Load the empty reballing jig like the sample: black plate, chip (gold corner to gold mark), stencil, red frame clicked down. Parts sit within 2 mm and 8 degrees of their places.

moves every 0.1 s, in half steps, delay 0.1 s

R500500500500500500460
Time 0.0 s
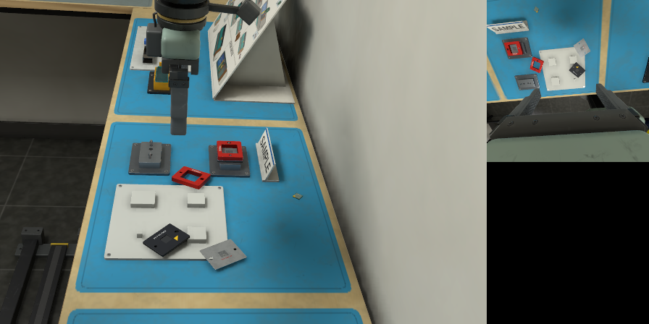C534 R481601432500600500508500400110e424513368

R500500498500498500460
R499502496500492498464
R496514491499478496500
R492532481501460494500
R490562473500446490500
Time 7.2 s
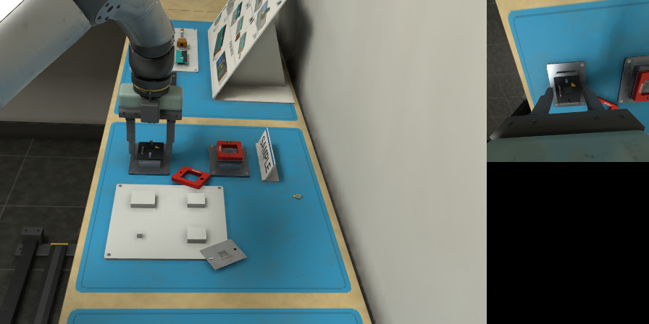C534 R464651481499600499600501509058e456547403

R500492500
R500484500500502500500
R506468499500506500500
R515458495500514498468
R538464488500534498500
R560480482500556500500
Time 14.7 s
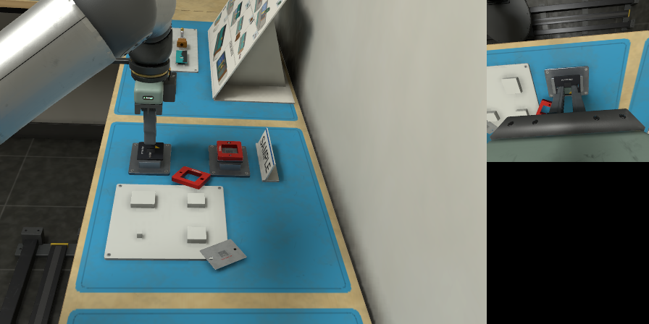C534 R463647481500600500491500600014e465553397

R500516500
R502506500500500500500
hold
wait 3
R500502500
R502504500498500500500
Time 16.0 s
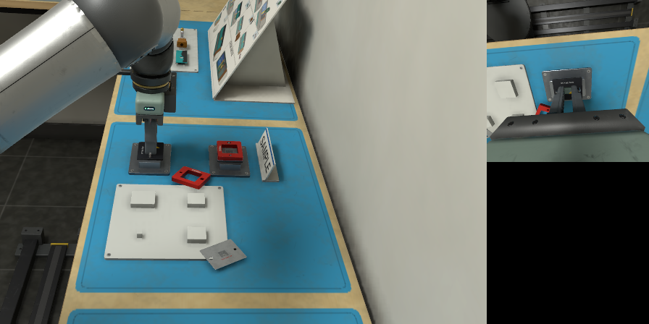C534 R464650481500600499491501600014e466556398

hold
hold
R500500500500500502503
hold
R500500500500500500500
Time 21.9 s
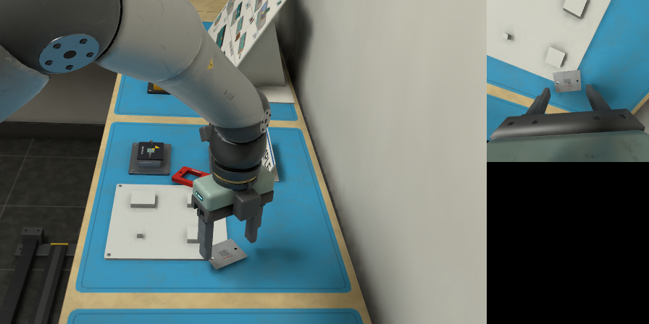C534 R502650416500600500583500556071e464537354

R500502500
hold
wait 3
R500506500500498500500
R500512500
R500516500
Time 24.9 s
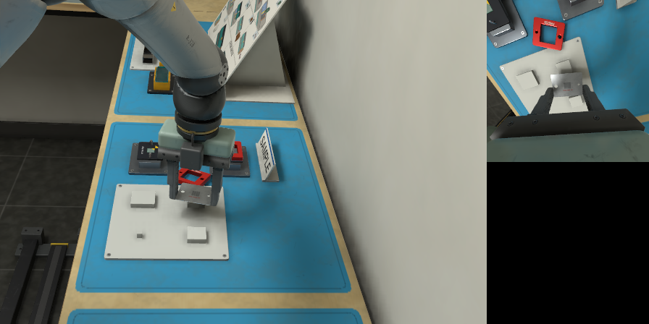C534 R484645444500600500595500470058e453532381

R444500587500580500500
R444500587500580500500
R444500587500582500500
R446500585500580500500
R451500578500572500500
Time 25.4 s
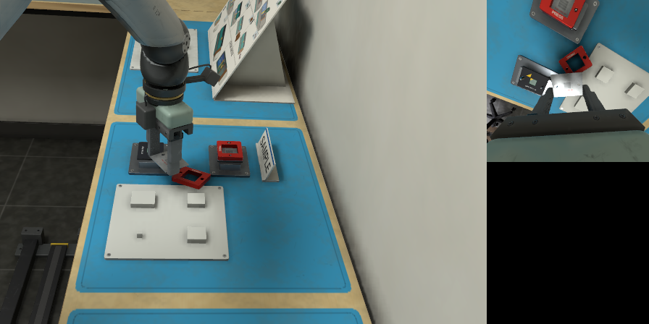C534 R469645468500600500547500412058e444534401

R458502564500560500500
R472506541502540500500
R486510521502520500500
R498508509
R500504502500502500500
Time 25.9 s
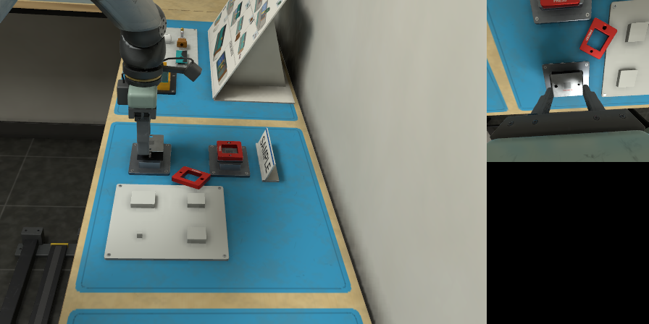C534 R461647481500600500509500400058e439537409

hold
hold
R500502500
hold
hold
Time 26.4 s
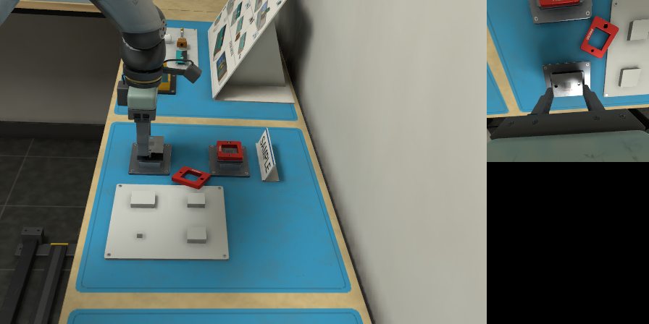C534 R461647481500600500509500400058e439537409

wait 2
R500502498
R500504498502500500500
R500506500
R500508500
R500508500
R500508500
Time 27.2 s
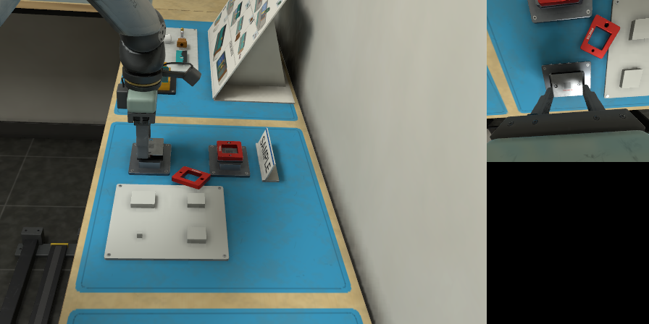C534 R461649481500600501509501400058e439538409

R500506500
R500504500
R500502500
hold
hold
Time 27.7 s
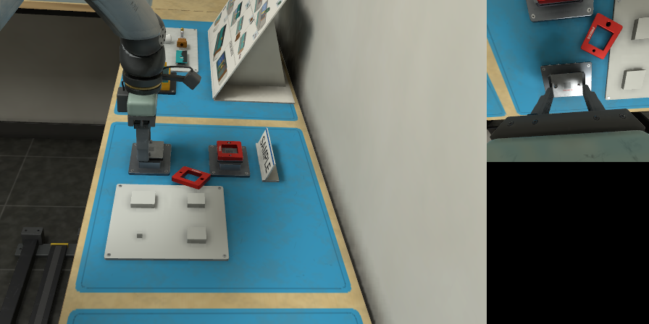C534 R461650481500600501509501400058e440538410

hold
R500500500500500500511
hold
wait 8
R500494500
R502486500
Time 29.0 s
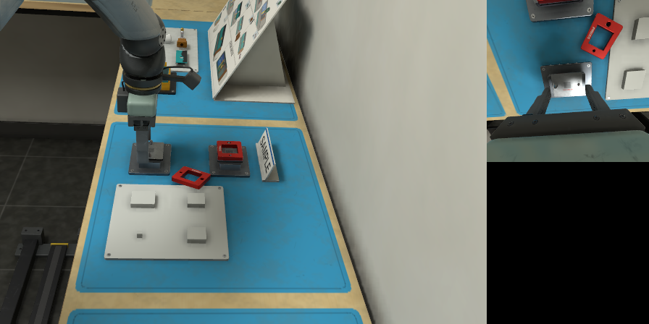C534 R461650481500600501509501400069e439538410

R509480496498506500500
R520478488498514500492
R547486472496530499500
R575496456492546500500
R588504449491554498500e527510490
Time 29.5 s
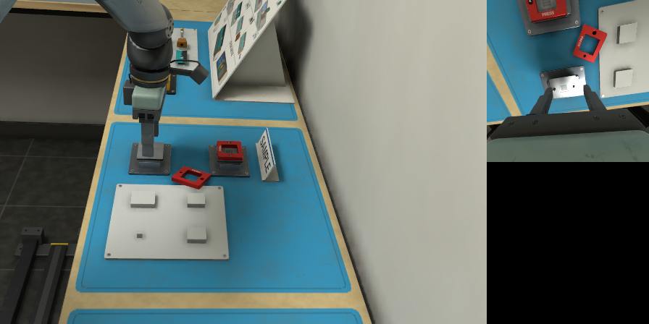C534 R468646476501600498492498400061e441537407

R584506450491552498500
R558510466493536497500
R531514483498518498500
R511512494500508498500
R504508497
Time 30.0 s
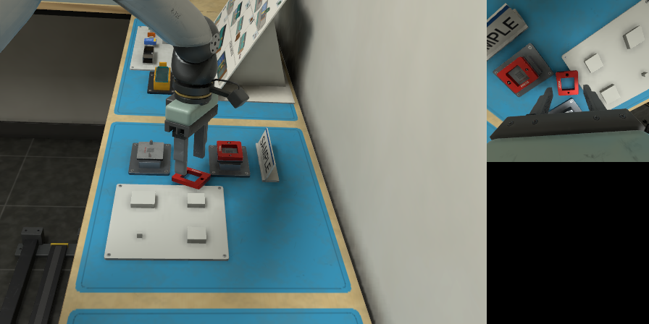C534 R484648467500600493459494409061e445540406

hold
hold
hold
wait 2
R500506500
R500514500
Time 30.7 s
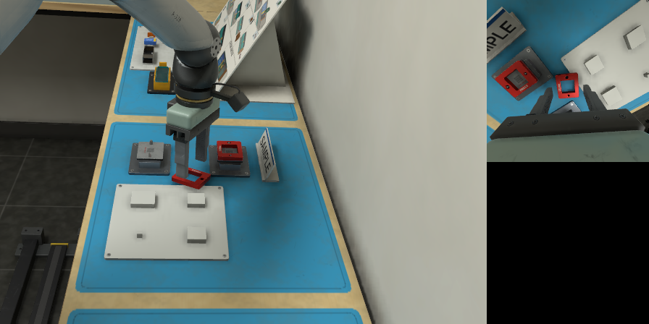C534 R484649467501600493458494409061e445540407

R500518500
R500518500
R500516500
R500512500500500500493
R500508498
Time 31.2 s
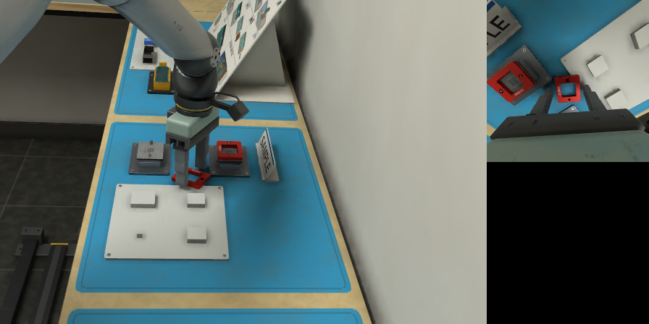C534 R484654467501600493458494409061e446542408

R500506498
hold
hold
R500498502500500500482
hold
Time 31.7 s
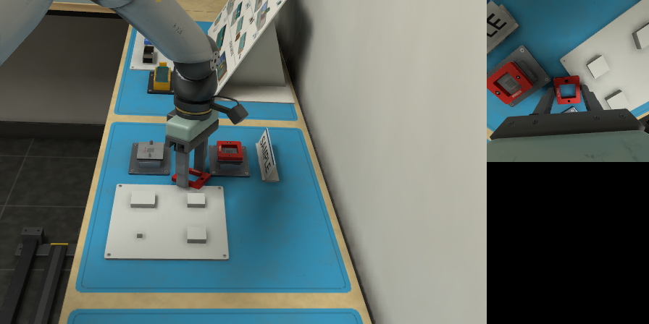C534 R484654467501600493458494409047e446542408

R500500500
hold
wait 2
R500492500
R500482500
R498468500500494500500
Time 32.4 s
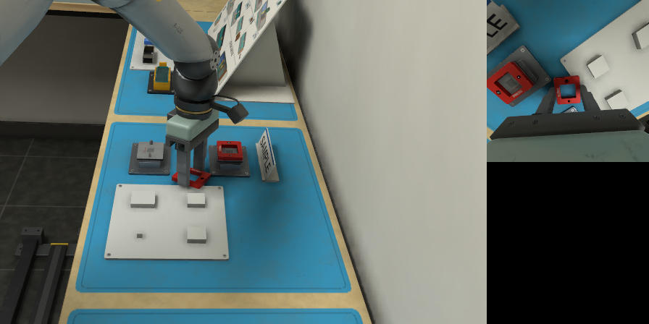C534 R484653467501600493458494409047e446541408

R495456503500486502500
R489462508500468502500
R482478512501450504500
R479490515501434506500
R475496517503424505500
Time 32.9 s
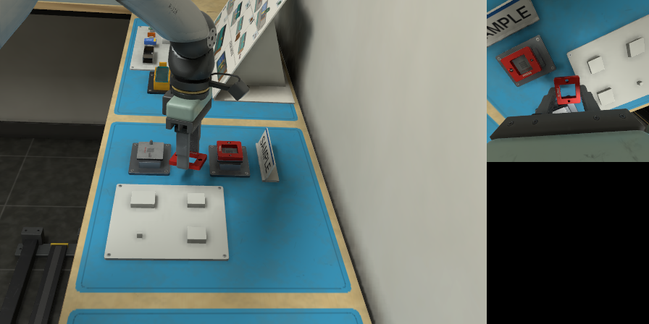C534 R481645469501600494488494401047e445538404

R471500520503422504500
R471500520503422504500
R473500520503420504500
R473500518503420504500e519510492
R473500518503420504500
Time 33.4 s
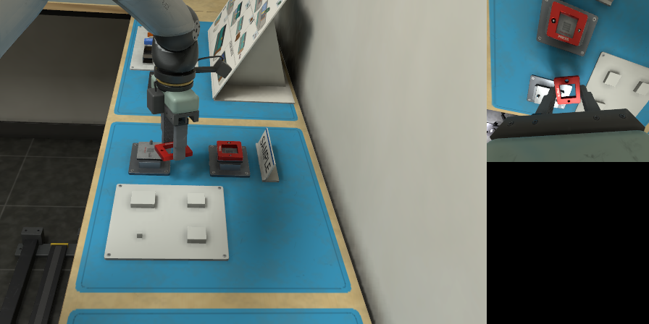C534 R474645474501600497559497420047e448539403

R473500518503420504500
R471500520502420502500
R473500518502422502500
R475502515502428502500
R480502514502440502500
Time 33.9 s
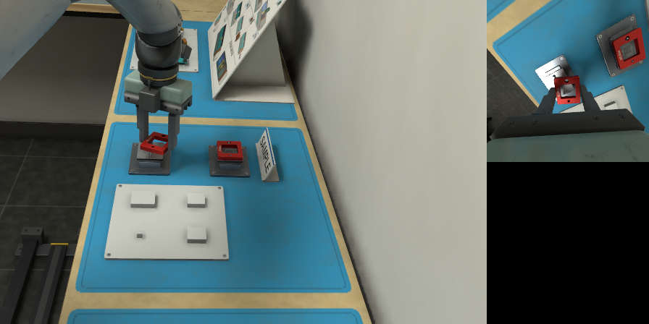C534 R466645479500600499598500482047e452542402

R486504511502462500500
R493508506500480500500
R496506501500492500500
R502504500
R502500500
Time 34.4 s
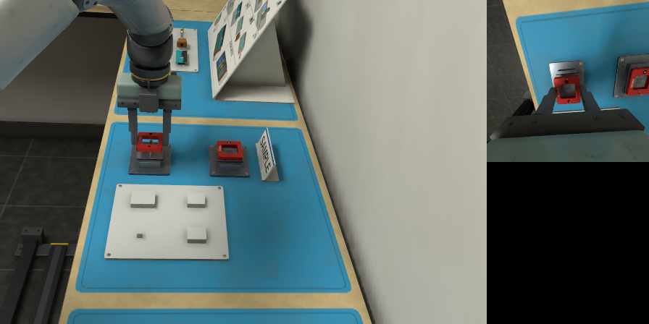C534 R464646481500600500600500508047e453543403

hold
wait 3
R500502500
R500504500500500498500
R500506500
R500506500
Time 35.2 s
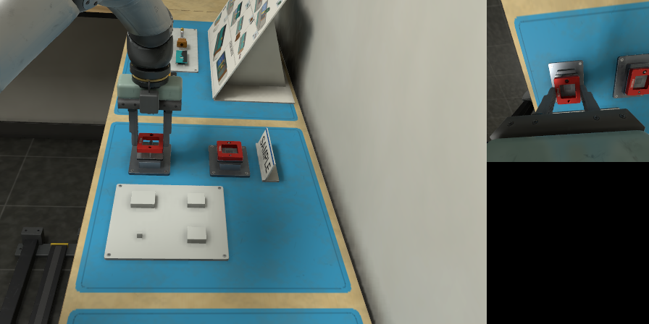C534 R464647481501600500600499508047e453544403

R500508500
R500510500
R500510500
R500510500
R500512500
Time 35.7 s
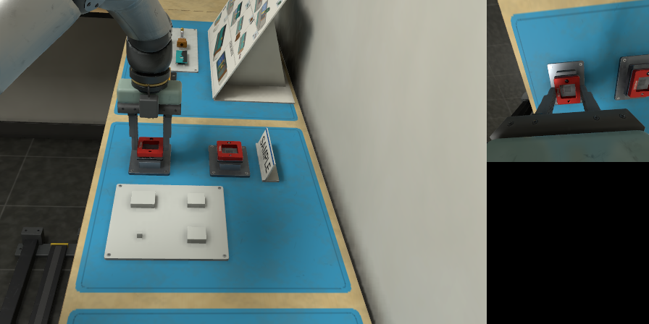C534 R464649481501600500600499508047e453545404

R500516500
R500520500
R500526500
R500530500
R500530500
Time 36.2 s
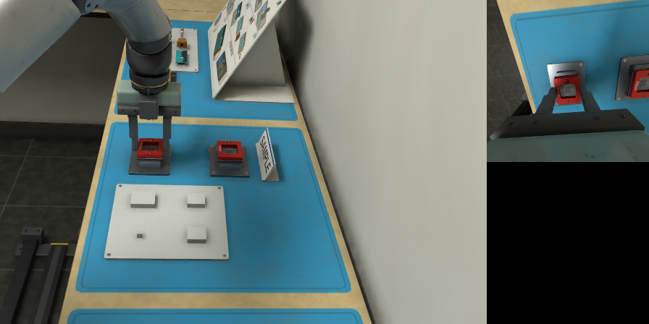C534 R464650481501600500600499508047e453545404

hold
R500530500
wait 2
R500524500
R500516500
R500510500
R500504500
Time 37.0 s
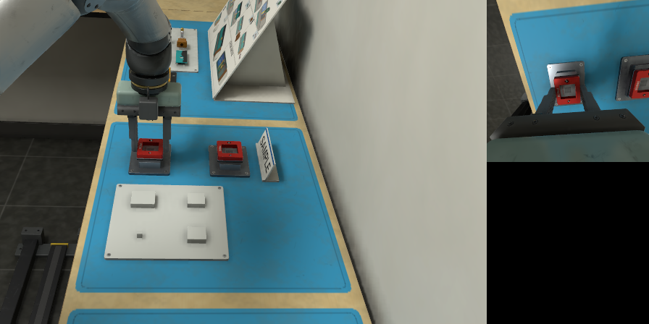C534 R464650481501600500600499508047e453545404

R500500500
R500498500
hold
hold
R500498500500500500511
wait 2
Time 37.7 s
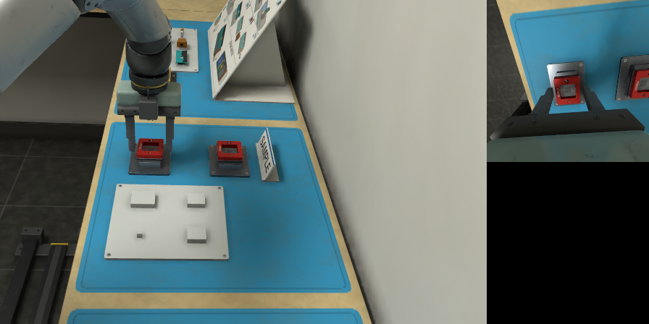C534 R464649481501600500600499508058e453544404

hold
R500496500
R500490500
R500476500
R500456500e499486486
R500440500e494480481
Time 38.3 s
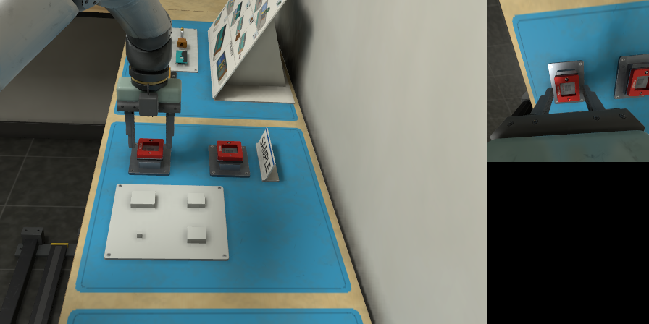C534 R464645481501600500600499508058e452542402

R502432500
R500434500
R500442500
R500456500
R500474500
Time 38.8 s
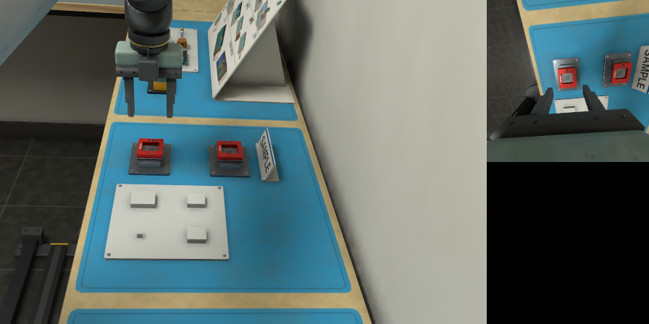C534 R464628481501600500600499508058e449536398

R500488500
R500496500
hold
hold
hold
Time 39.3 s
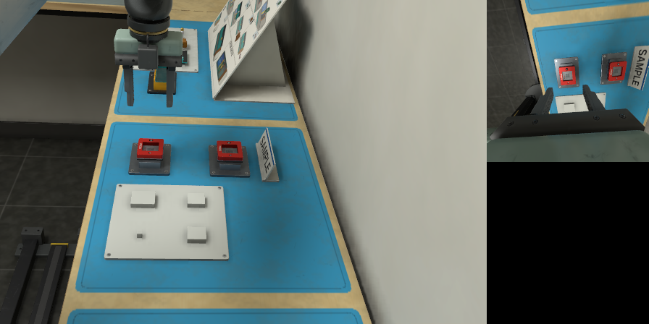C534 R464626481501600500600499508058e448536397

hold
hold
hold
hold
hold
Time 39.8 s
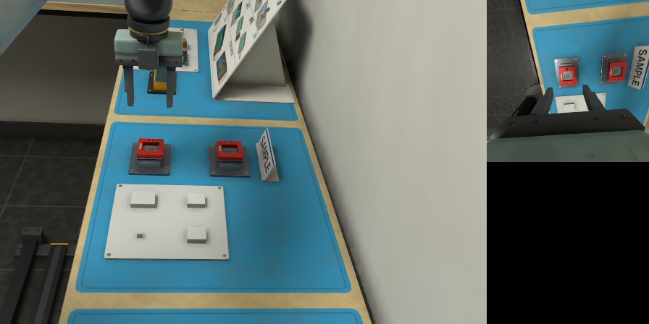C534 R464626481501600500600499508058e448536397

hold
hold
hold
hold
hold
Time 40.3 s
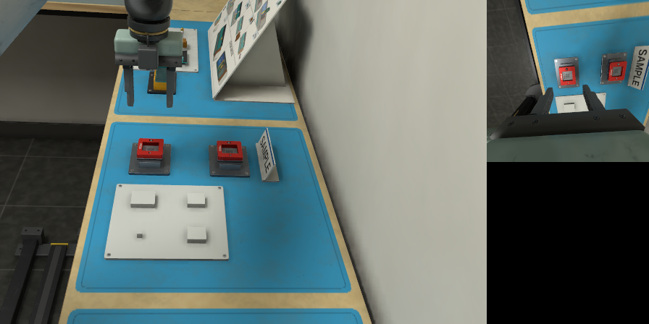C534 R464626481501600500600499508058e448536397

done
